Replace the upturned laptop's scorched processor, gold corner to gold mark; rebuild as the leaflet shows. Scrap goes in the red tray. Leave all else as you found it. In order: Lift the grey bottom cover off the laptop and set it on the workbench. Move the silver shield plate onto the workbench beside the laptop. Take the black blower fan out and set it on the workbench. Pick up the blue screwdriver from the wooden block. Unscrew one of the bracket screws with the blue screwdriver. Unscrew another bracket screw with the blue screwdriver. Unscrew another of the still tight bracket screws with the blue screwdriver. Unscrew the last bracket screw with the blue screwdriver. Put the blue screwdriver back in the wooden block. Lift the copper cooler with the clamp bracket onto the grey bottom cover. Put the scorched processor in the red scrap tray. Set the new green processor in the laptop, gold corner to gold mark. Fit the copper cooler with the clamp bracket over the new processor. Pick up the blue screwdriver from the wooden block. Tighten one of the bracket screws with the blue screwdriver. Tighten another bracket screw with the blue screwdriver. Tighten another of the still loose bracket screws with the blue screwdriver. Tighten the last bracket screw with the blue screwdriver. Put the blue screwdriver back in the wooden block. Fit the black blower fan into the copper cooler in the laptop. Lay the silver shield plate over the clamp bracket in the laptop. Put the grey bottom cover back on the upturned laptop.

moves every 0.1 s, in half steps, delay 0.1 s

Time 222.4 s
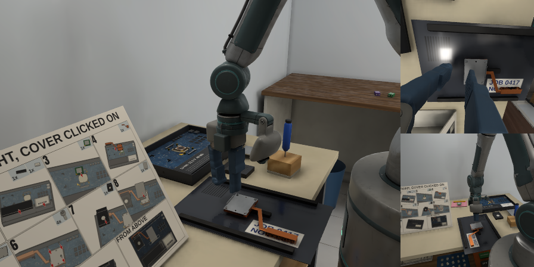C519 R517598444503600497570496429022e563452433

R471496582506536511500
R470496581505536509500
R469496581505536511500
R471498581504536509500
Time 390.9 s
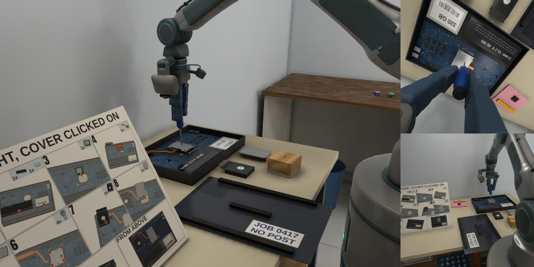C519 R482580517500600500479500402020e551475466

R504498516500384500500
R505496517500384500500
R505496519500386500500
R504496522500386500500
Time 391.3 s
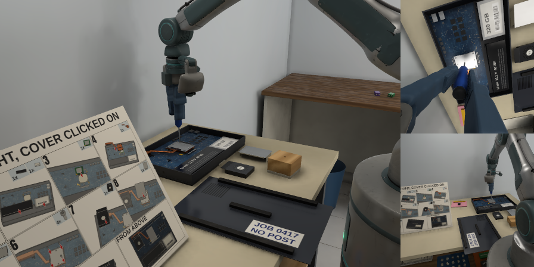C519 R483580521500600500555500417020e551476468

R503498523501386501500
R501500523501384502500
R500498526501384502500
R499496529500386500500
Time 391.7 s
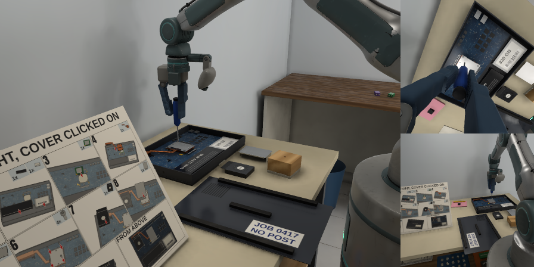C519 R483581525500600500598500481020e551479470

R498496528500394500500
R499498516500430500500
R500496504502470501500
R502496496502494501500
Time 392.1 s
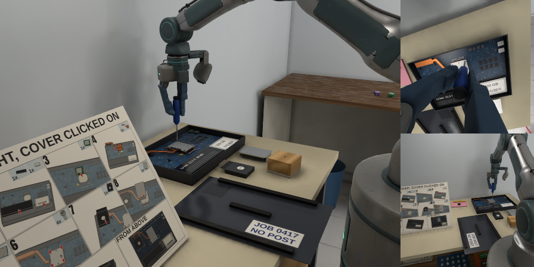C519 R482580531500600500588500548020e550482473

hold
hold
R501500498
R501502498499502502500
